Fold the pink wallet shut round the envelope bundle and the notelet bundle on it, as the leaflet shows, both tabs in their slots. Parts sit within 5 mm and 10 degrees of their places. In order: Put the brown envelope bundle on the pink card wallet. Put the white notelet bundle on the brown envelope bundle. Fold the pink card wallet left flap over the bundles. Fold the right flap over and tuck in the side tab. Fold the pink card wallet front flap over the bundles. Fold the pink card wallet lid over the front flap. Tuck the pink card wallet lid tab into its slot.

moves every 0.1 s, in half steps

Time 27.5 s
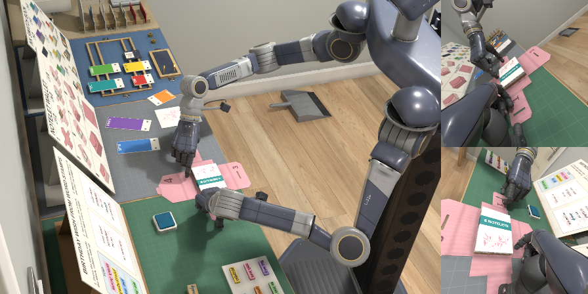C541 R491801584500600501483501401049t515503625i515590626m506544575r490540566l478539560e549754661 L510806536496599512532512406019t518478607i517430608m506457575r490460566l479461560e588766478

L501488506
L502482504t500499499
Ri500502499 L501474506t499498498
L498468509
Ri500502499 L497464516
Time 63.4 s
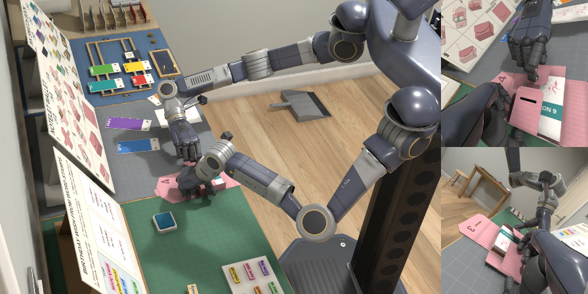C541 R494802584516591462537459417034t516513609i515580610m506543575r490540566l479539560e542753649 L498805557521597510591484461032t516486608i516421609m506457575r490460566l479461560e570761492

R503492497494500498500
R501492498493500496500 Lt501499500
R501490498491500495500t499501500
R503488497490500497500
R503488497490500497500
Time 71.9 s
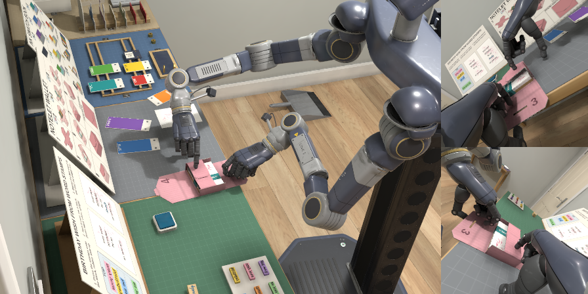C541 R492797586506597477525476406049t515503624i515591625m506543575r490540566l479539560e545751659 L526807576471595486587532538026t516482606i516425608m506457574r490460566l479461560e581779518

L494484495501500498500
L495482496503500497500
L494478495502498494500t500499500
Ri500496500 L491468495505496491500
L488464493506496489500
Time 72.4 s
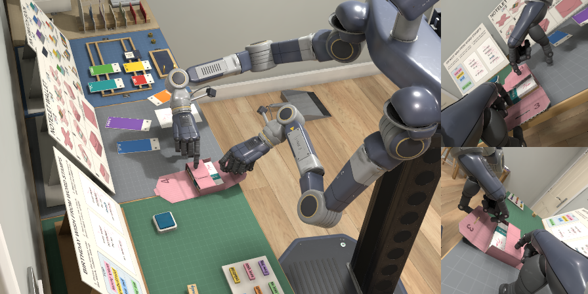C541 R492797586506597477525476406049t515503624i515591625m506543575r490540566l479539560e545751659 L524800575477597489588526541026t516482607i516425608m506457574r490460566l479461560e578777518

L486466491506496487500
Ri501496501 L482468490506496487500
L477470486506496487500
L470470483506496489500
L463472479505496491500
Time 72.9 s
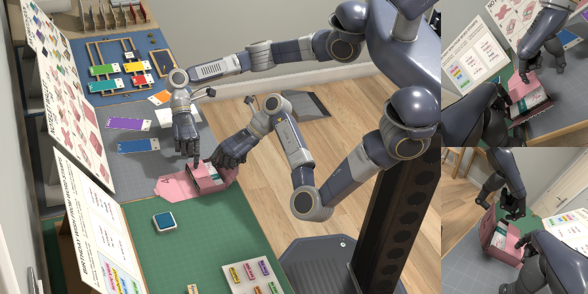C541 R492797586506597477525476406049t515503624i515591625m506543575r490540566l479539560e545751659 L517792572489599494588513545026t516482607i516425608m506457574r490460566l479461560e573773518

L462478476502494494500
Ri500495501 L462484476501494498500e481482492
L461492478
L461498478t500499499
Ri500495500 L464504481500502500500
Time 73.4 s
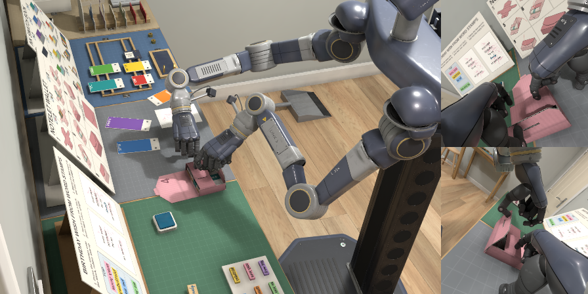C541 R492797586506597477525476406049t515503624i515591626m506543575r490540566l479539560e545751659 L506790566491599494587511548026t516481606i516425608m506457574r490460566l479461560e568769516

L472508487500508500500
Ri501495500 L479510491502514501500
L484514494502516501500
Ri502495501 L488518498500518500500
L493520499500518500500t501500500
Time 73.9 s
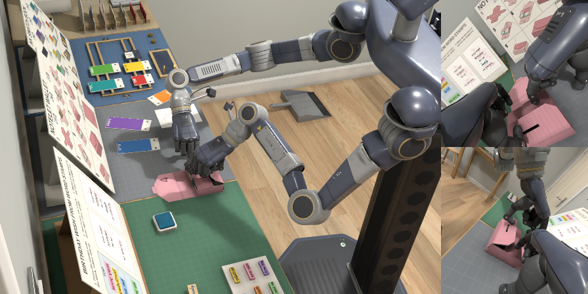C541 R492797586506597477525476406049t515503624i514591625m506543575r490540566l479539560e545751659 L501794565490599496593511535025t516481606i516425608m506457574r490460566l479461560e570770513

R504494501 L497520500500516500500
R504476501i502494501 L503518503500516500500
R503470500i502496500 L506514502502512501500
Ri500502500
Ri499504499
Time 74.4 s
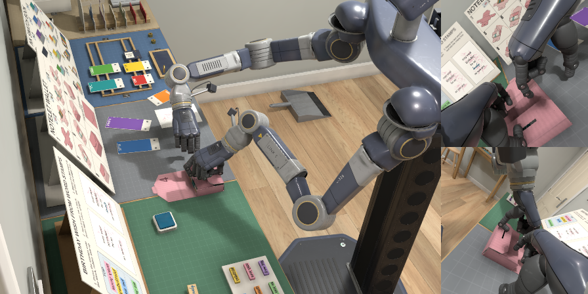C541 R492793586506597478525478406047t515503624i516587626m506543575r490540566l479539560e545750660 L501797565490599497596511525024t517480606i516425608m506457574r490460566l479461560e573772510

Ri499504500 Lt500502501
R501498498
hold
Lt499502501
R504496498
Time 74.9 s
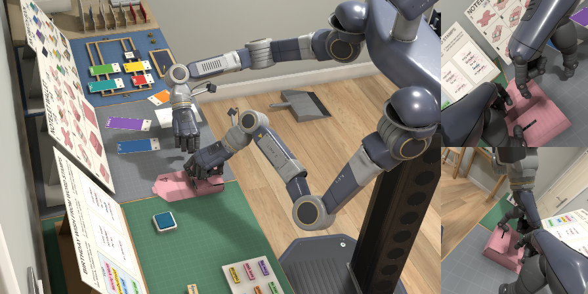C541 R492793586506597478525478406049t515503624i515590626m506543575r490540566l479539560e545749660 L501797565490599497596511525025t517481606i516425608m506457574r490460566l479461560e573772510

hold
hold
hold
R513500503500510500500 L504502498t499499500i500501500
R524500509500522500500e536516538 L506502499t500494499i501506498m500500499r500500499l500500499
R533500514500530500500e551522548 L508500499t501486496i502514495m500500497r500500497l501500497
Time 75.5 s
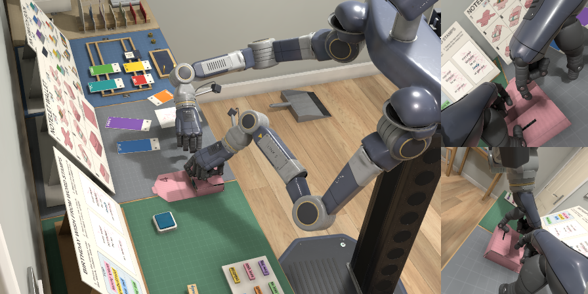C541 R494793587505597478520478405049t515503624i515590626m506543575r490540566l479539560e549751664 L501797565490599497596510525024t516481606i516426608m506457574r490460566l478461560e573772510

R538500514497534500500e561530546 L508500499t502479494i504519492
R538500511497536500500e565530541 Lt502482494i503515494m500500497r500500497l501499497
R536500509497536500500e564528535 Lt500510504i498491505m500500502r500500502l500500502
R536502509497534500500e567526529 Lt499519506i497485507r500500502l500500502e494494498
R538500508497534500500 Lt499522506
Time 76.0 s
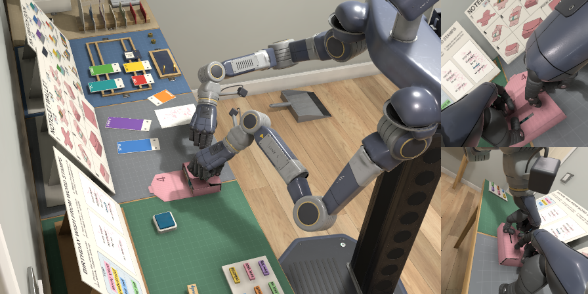C541 R503794591497597476488476404049t515503624i515590626m506543575r490540566l479539560e567759676 L502797566490599497596511525005t518467603i518437605m506457572r490460564l479461558e573772509

R533498507499528502500 Lt499514503i499496501m500500502r500500502l500500501
R526502503500524500500 Lt500509502m500500501l500500501
R518508500500526500500 Lt499504500i500501499
R514514496500526500500 L501500498t500501500
R509516495500516500500 L501490498t500499500
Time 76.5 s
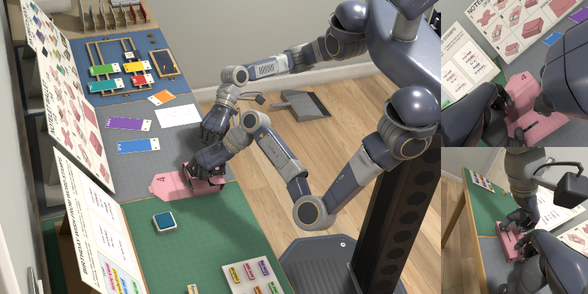C541 R510796592489597477460474412049t515503624i515590626m506543575r490540566l479539560e581765678 L502797566490599497596511525027t517484607i517429607m506457574r490460566l479461559e573772509

R505514497e506504499 L500480497500498500500t501497499
R501510498 L483484489500492497500t500495499
L464492481502484494500t500494499
Ri500499500 L448498472503476490500
Ri500499499 L440500469505472488500
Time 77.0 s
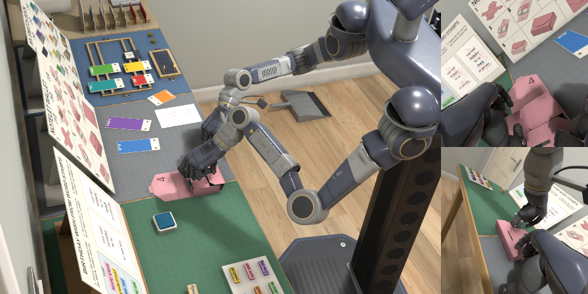C541 R510797592488596476458474413049t515503624i515591626m506543575r490540566l479539560e582765678 L496794563494600497594507534021t517479606i517429607m506457574r490460566l479461559e567767512

L437500466505472491500
L439500467505472491500
L442508467506472489500
L446520471509472489500
Ri500498501 L464534478509480489500
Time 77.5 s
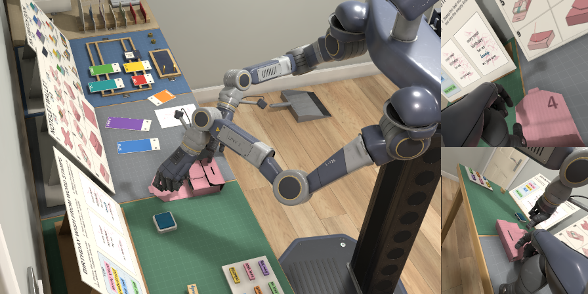C541 R510797591488596476458474413049t515503624i515592625m506543575r490540566l479539560e582765678 L478797553507600504579492561019t517477606i517429607m506457574r490460566l479461559e558757519

L480542486509488492500
L492538491509492492500
L500532497508498491500
L501518498504500495500
Li500500501
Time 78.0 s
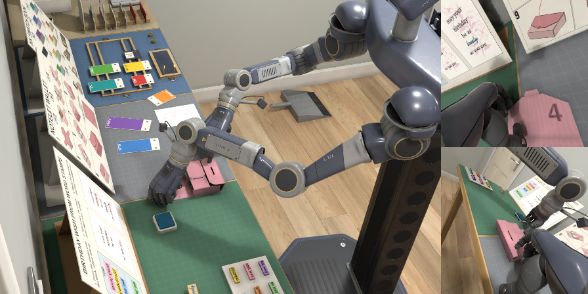C541 R510797591488596476458474413049t515503624i515591625m506543575r490540566l479539560e582765678 L475806552514598511574482565019t517477606i517430606m506457574r490460566l479461559e556755523

Ri500498501
hold
L503504500500502500500
R501506498i501497500 L498502506498504506500i500499502e500498497
R501508498 L494500511494506511500
L498500512
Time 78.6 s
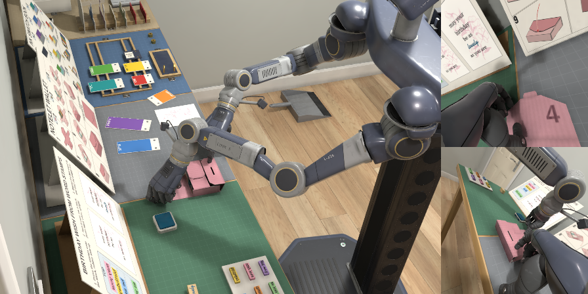C541 R510797591488596476458473413049t515503624i515591626m506543575r490540566l479539560e582765678 L474806553510599509576487563019t517477606i517430608m506457574r490460566l479461559e556755522

L506500508499502502500
L507494504
L506490502
L506482502i500503499
L506478502
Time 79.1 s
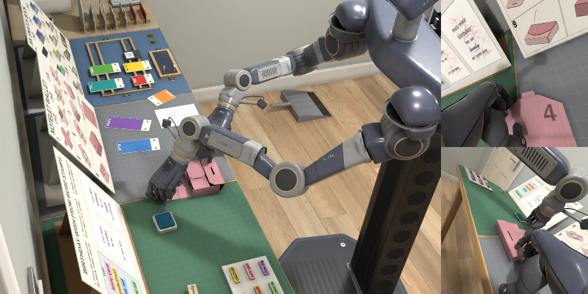C541 R510797591488596476458473413049t515503624i515591625m506543575r490540566l479539560e583766678 L474804554509599508577488563021t517477606i517426609m506457574r490460566l479461559e557755522

L509474502i500505498
L512472502
L513474503i501506497
L515476504i501507497
Ri500498500 L516482506
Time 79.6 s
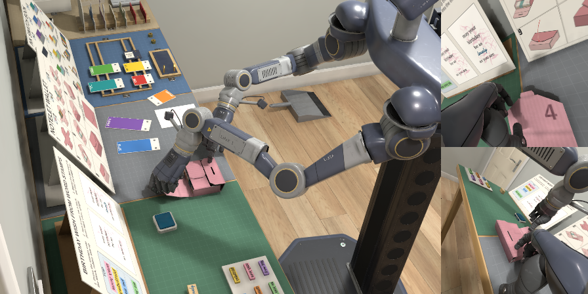C541 R510797591488596476458473413049t515503624i515590625m506543575r490540566l479539560e583766678 L476798554509599508577488563021t517477606i516426608m506457574r490460566l479461559e556755521

L515488507i501507498
R502508501 L515492507
L515494507i501507498
L512498505i501508498
Ri499500500
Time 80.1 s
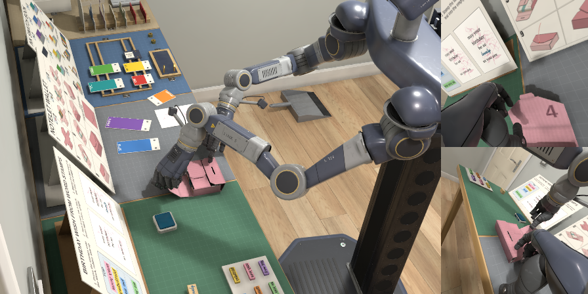C541 R511797591488596475458473413048t515503624i515589625m506543575r490540566l479539560e583766678 L479794555508599508577488563019t517477606i517429607m506457574r490460566l479461559e557755520

hold
hold
Li500504500
Li500503500
hold
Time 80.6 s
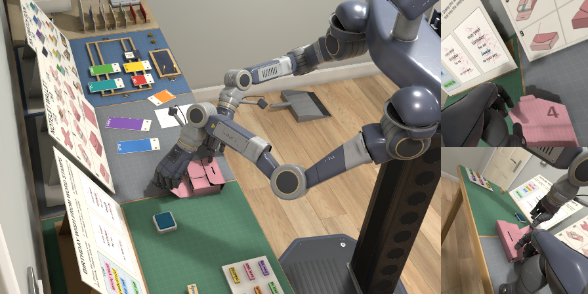C541 R511797591488596475458473413048t515503624i515590625m506543575r490540566l479539560e583766678 L479794555509599508577488563018t517477606i517431607m506457574r490460566l479461559e557755520

Ri500501501 Li500502500
L498498499501506498500
Ri500501500 L489496491504516495500i500502500
L474502491506524492500i500502500
L456514497506528489500i499500500
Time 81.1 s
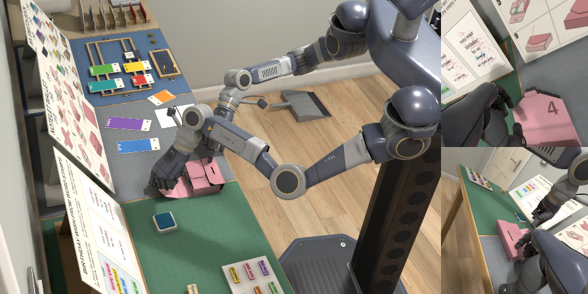C541 R511797592488596476458473413049t515503624i515592625m506543575r490540566l479539560e583766678 L476794554513599509582484554017t517477606i517433607m506457574r490460566l479461559e556753520

L453530510505530491500i500497500
L464540522504532495500
L480542525501528498500i500498500
Ri499498500 L492536519502522501500
L498524512500516503500
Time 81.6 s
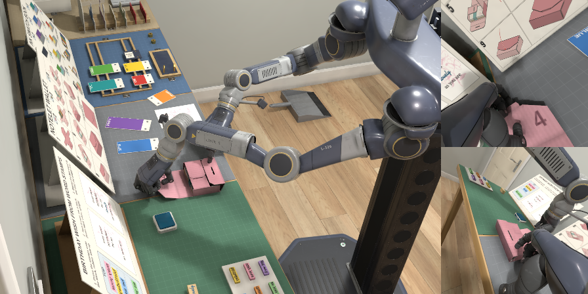C541 R510797592488596476458473413050t515503624i515592625m506543575r490540566l479539560e583766678 L467804559521597507593478530019t517477606i517430607m506457574r490460566l479461559e552747528

L502510504
L503504500
Ri500498501
Ri500497501
Ri501497501 Lt499499500i499499501
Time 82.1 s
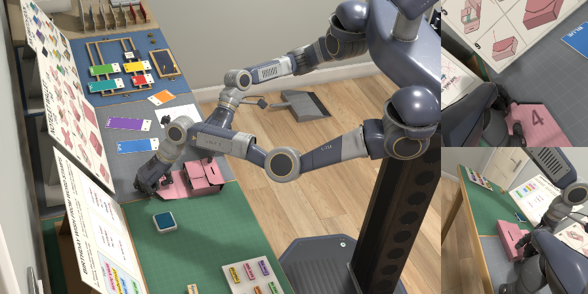C541 R511797591488596476458473413049t515503624i514592625m506543575r490540566l479539560e583766678 L467805560520598506594479527019t517477606i517430607m506457574r490460566l479461559e552747528

L504500498501500496500
L507494498502500491500
L508496499500500497500
Ri500496500 L507500498495500512500i500499501
L504502495493500520500t501501500
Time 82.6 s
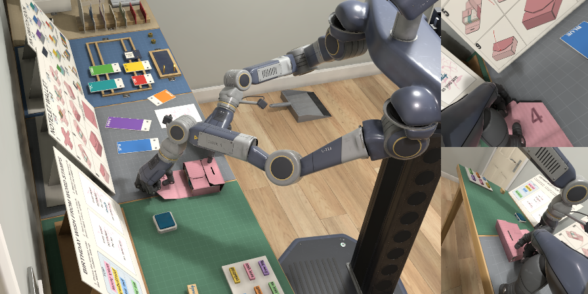C541 R510797592488596476458473413049t515503624i515592626m506543575r490540566l479539560e583766678 L468805560519598505594480527018t516476606i517429608m506457574r490460566l479461559e553749527

L504504498495500522500i500500499
L503504500495500525500i500501499e517530473
L503504500493500528500
L504504501494500523500t500500501
L507504501496500517500t500500502
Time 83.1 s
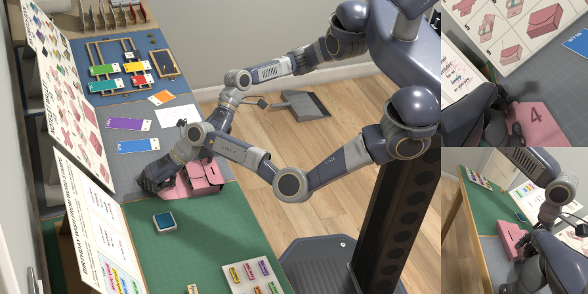C541 R510797591488596476458473413049t515503624i515591625m506543575r490540566l479539560e583766678 L468805560495600499596505528018t516476605i517428608m506457574r490460566l479461559e559758520

Ri501495501 L509502502497500513500
L512504502498500509500t501502503
L513504503i500502499
L516506503t501505503i501503499
L514506502500500497500
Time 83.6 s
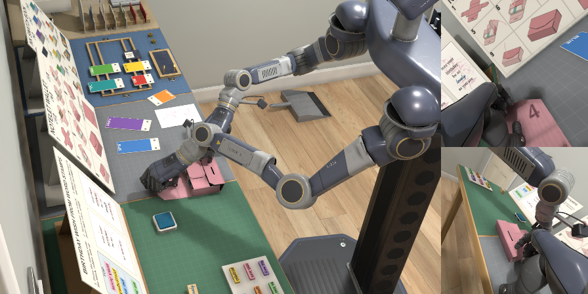C541 R510797591488596476458473413049t515503624i515591626m506543575r490540566l479539560e583766678 L469805560490599498596510527018t517474606i517427608m506457574r490460566l479461559e561761518

L513506503501500493500t501505502i501504498
L513506503502500488500t500505502i500505498
Ri500496500 L513506503504500485500i500504498
L510506503503500487500t500498499i501505498m500500499r500499499
Ri499498500 L507504504502500491500t500493497i501508497m500500497r500500497l500500498
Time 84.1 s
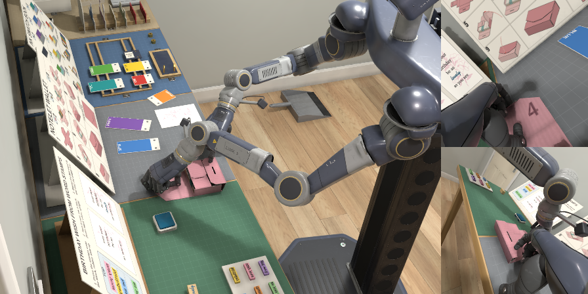C541 R510797591488596475458473413048t515503624i516589625m506543575r490540566l479539560e583766678 L471806560500600500596500528021t517476607i516425608m506457574r490460566l479461559e560760519

L503496503498500506500t500489496i502513495l501500497
L499488502495500522500t501487496i503517494m500500497r500500497
Ri498499500 L493488499m500500497r500500497l501499497
Ri498500500 L486494498500502500500t501497499i502510496m500500497r500500497
L486502498504502483500t499513504i499496502m500500504r500500502l500501503
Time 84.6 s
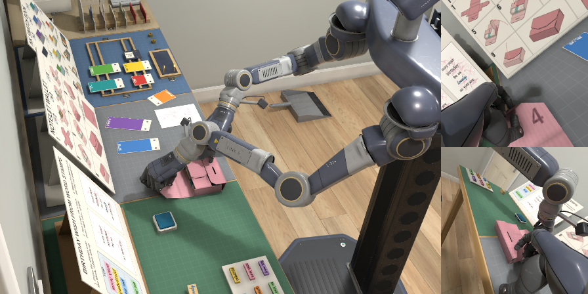C541 R511797591488596475458473413048t515503624i515588625m506543575r490540566l479539560e583766678 L468804559494600498596506528001t518463603i518437604m506457569r490460561l479460555e560760518

Ri498501500 L488506498509500471500i498491504l500501503
Ri499501500 L493506496510500466500i498490504l500501503
L497504497510500466500i500497501r500500502l500500502
L500500500506500477500i500501500
Lr500500502
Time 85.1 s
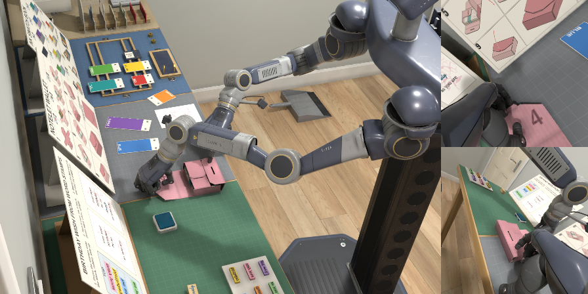C541 R511797592488596476458473413049t515503624i514591625m506543575r490540566l479539560e583766678 L468805560520598506594479527019t517476607i517429608m506457574r490460565l479461559e553748527

Ri500499500
hold
Ri500498501
Ri501498501
L504500498499500504500
L505502497498498512500
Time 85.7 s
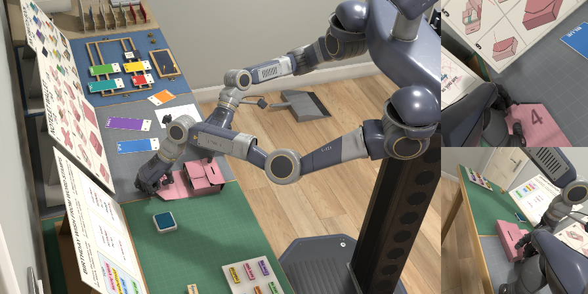C541 R510797592488596476458473413049t515503624i515591626m506543575r490540566l479539560e583766678 L468805560519598505594481527019t517477607i517429608m506457574r490460566l479461560e553749526

L505502497496498517500
L505502497495498519500
L505504497493498520500e515526476
Ri500497500 L505504497492498525500
L507502498494500523500
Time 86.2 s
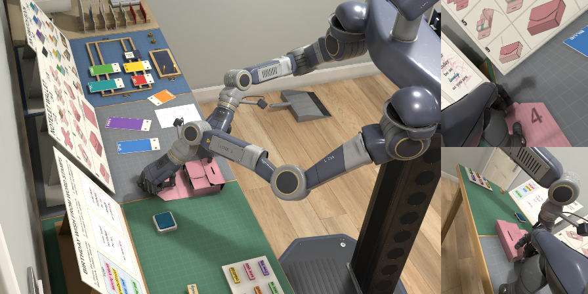C541 R510797592488596476458473413049t515503624i515591626m506543575r490540566l479539560e583766678 L468806559499600500596501530018t517476606i517429608m506457574r490460566l479461560e558757520

L510500501495500519500
L513500503497500510500
L515500504500500500500t499502500i500501499
Ri501497500 L514500502502500494500
L514500502503500490500
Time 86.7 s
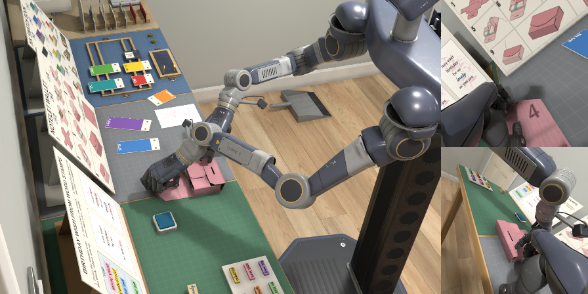C541 R510797591488596476458473413049t515503624i515591625m506543575r490540566l479539560e582766678 L470805560492600498595508529020t516477606i516426608m506457574r490460566l479461560e561761518

L512502502504500485500
L510502503506500484500t501500500i501506498
L510502503504500485500i501507498
Li501508497
Li502509497
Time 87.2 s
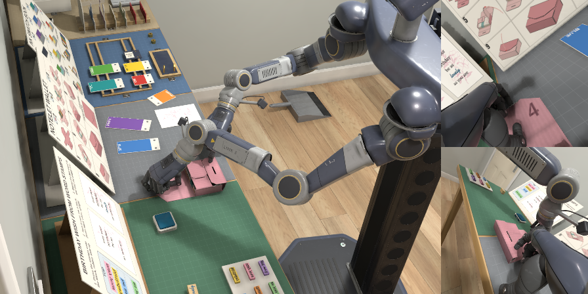C541 R510797591488596475458473413048t515503624i516589625m506543575r490540566l479539560e583766678 L472805560503600501595497530022t517477606i516425608m506457574r490460566l479461560e559759519

Ri499500501 Li502510497
Li502510497
Ri498501500 Li502510497
Li501506499
hold
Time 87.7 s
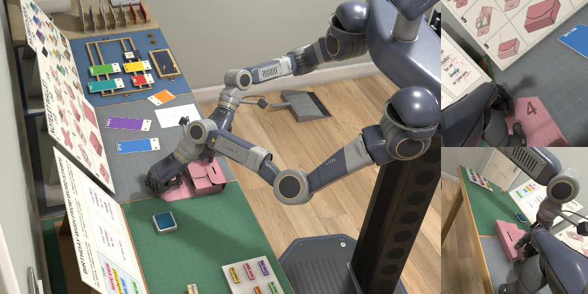C541 R511797592488596475458473413049t515503624i515590625m506543575r490540566l479539560e583766678 L473806561503600501595496530016t517477606i518435605m506457574r490460566l479461560e559759519

Ri499500500 L494500495499500504500i499500501
L485500490496498515500i499498501
L486500488495496519500i499496502
L495500493493498518500i499496502
L498498499493500518500i499496502
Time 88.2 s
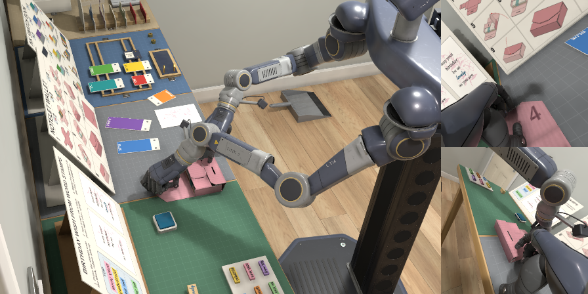C541 R511797592488596476458473413049t515503624i515591625m506543575r490540566l479539560e582766678 L470806559493600498595507531017t517477606i517433607m506457574r490460566l479461560e561761518

L500498500495500519500i499497501
L503500500496500515500t500500501
L508500499t500500501i500499500
Ri500498501 L510502501501500496500
L512502502505500488500
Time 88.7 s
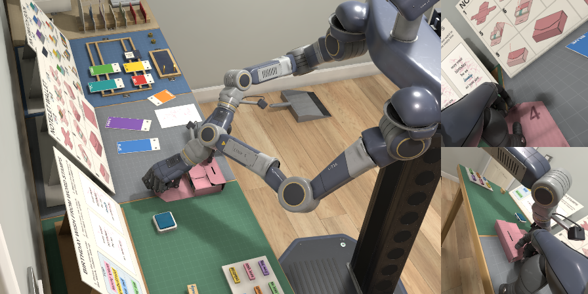C541 R511797591488596476458473413049t515503624i514591625m506543575r490540566l479539560e582766678 L470805559483598494594518531018t517476606i517429608m506457574r490460566l479461560e563763517

L512502502505500481500
L510502501508500475500
L507502501509500476500e481476507
Ri501497500 L506502499507500482500i500502500
L503502500503500490500i500502500
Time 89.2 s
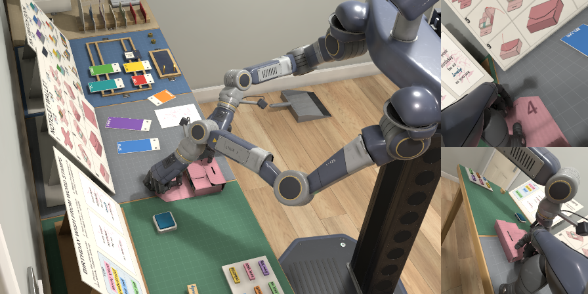C541 R510797591488596476458473413049t515503624i515591626m506543575r490540566l479539560e582766678 L473806560502600501595498531019t517477607i517428608m506457574r490460566l479461560e559759518

L503502500
Ri500497500 Li500502500
hold
Ri500497500
L503500497499500504500
L501496498495500512500
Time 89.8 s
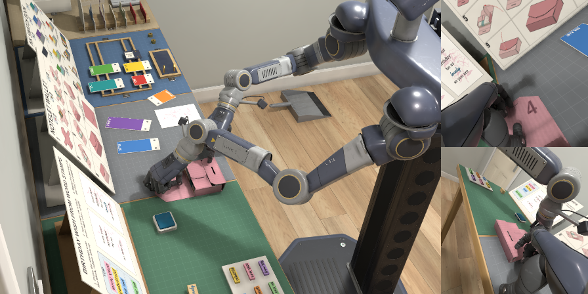C541 R510797591488596476458473413049t515503624i515591625m506543575r490540566l479539560e582766678 L473806560504600501595496531019t517477607i517430607m506457574r490460566l479461560e559759519

L500492497493500518500
L500492497493500520500
L492492494497500513500i500499500
L481494492500500500500
Ri500496501 L481496492504500485500
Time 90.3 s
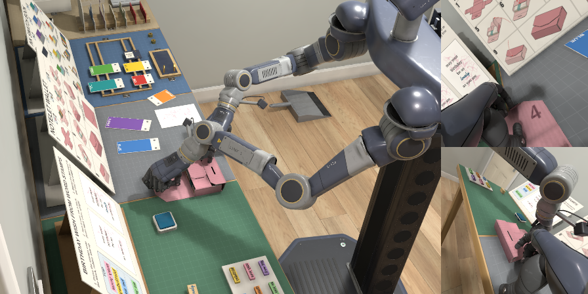C541 R510797591488596476458473413049t515503624i515591625m506543575r490540566l479539560e582766678 L470804559492600497595509531018t517477607i517430607m506457574r490460566l479461560e560760518

Ri501496501 L488502495509500474500
L494504498511500468500
L500504497513500466500
L501502498508500475500
Ri500495500 L503500500503500490500
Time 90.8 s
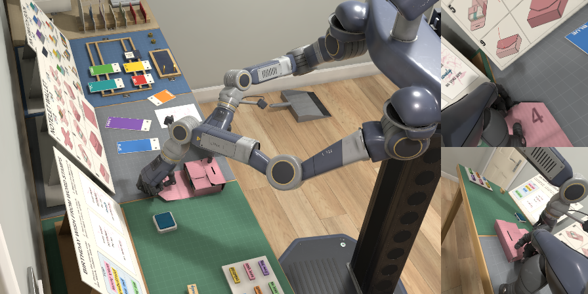C541 R510797591488596476458473413049t515503624i515591625m506543575r490540566l479539560e583766678 L469805559519598506593480531019t517477607i517430607m506457574r490460566l479461560e553750525

hold
hold
hold
L507500498
L513498497
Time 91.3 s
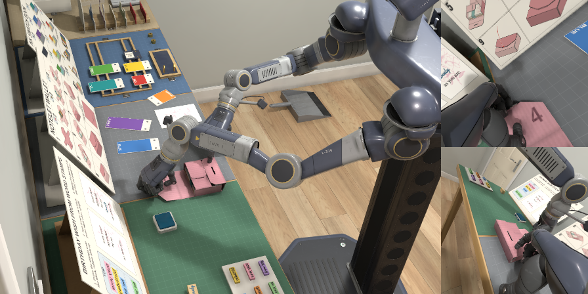C541 R510797591488596476458473413049t515503624i515591625m506543575r490540566l479539560e582766678 L470805559520598506593479531019t517477607i517430607m506457574r490460566l479461560e554750524

L511492499
L508482499
L510470501
Ri500495501 L513464503
L517462504
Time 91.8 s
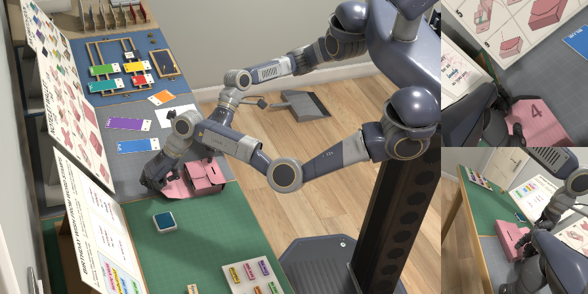C541 R510797591488596476458473413049t515503624i515591625m506543575r490540566l479539560e583766678 L472800559519598506593480531019t517477607i517429608m506457574r490460566l479461560e554751522

L520466504
L501484498
L482504493
L476522491i500501500
L479534491
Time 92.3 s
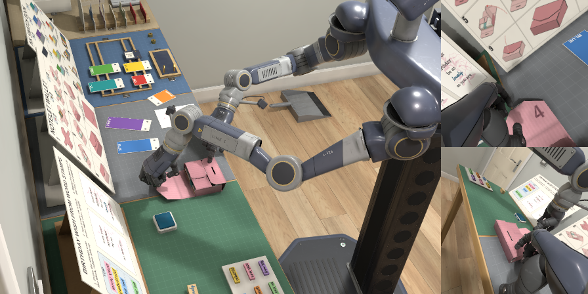C541 R510797591488596476458473413049t515503624i515591625m506543575r490540566l479539560e583766678 L471797559520598506593479531019t517477607i517430607m506457574r490460566l479461560e553749523

L491540495
L500536497
Ri501495501 L503522497
L503508500
L503500500
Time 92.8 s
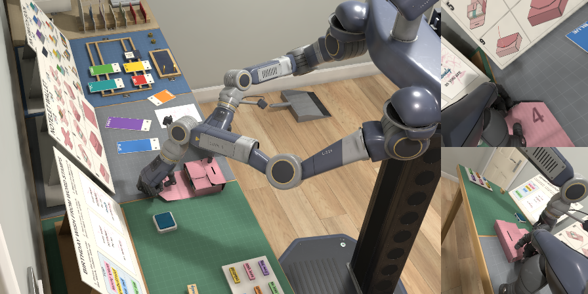C541 R510797591488596476458473413049t515503624i515591626m506543575r490540566l479539560e583766678 L469805558520598506593479531019t517477607i517430607m506457574r490460566l479461560e554750525

hold
Ri500495500
hold
hold
L501498498
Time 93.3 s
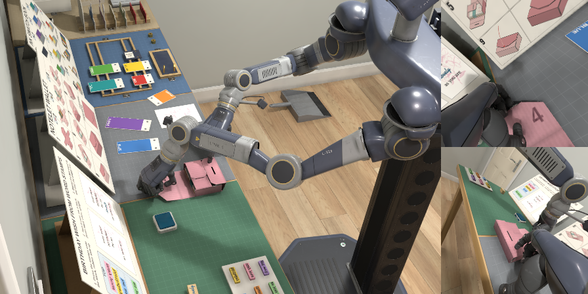C541 R510797591488596476458473413049t515503624i515591625m506543575r490540566l479539560e583766678 L469805558520598506593479531019t517477607i517430607m506457574r490460566l479461560e554750525

hold
hold
hold
L510500498
L517498498e506508484
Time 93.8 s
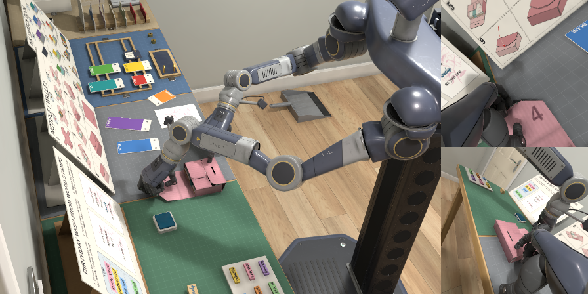C541 R510797591488596476458473413049t515503624i515591625m506543575r490540566l479539560e583766678 L470805558520598506593480531019t517477607i517430607m506457574r490460566l479461560e554751524

L516486500
L513472500500498500500
Ri501495500 L516460503
L523452506500500500500i500501500
L534448510
